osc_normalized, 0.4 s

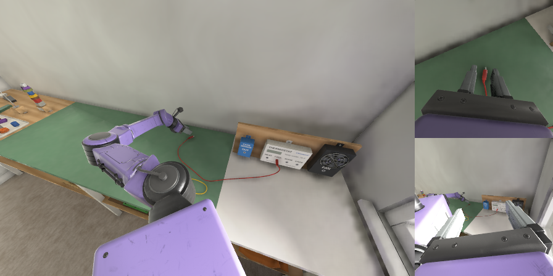R 314 -217 478, 25 97 -7, 97 -25 7, 94. L 249 750 65, 66 10 -74, 15 -99 1, 33. Base. Head 66 44. Camera 84 76 655, 29 66 -69, 91 -40 0

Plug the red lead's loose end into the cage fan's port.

[0.000, 0.000, 0.000, 0.000, 0.000, 0.000, -1.00, 0.002, -0.002, -0.010, 0.010, 0.003, -0.003, 0.29, 0.000, 0.000, 0.000, 0.000, 0.000]
